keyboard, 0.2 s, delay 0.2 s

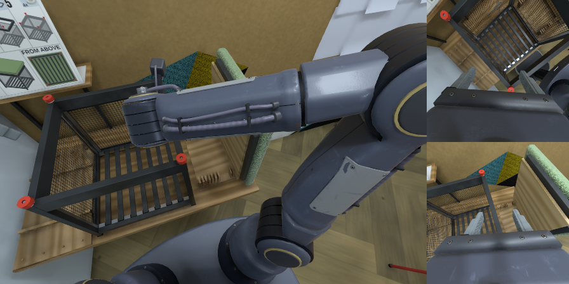R -113 370 371, -7 65 76, 100 0 9, 66. L -478 330 279, 9 96 26, 89 3 -45, 100. Base. Camera 881, 0 82 58, 100 0 0

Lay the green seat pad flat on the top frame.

L> d20 f4 w41 q4 l3
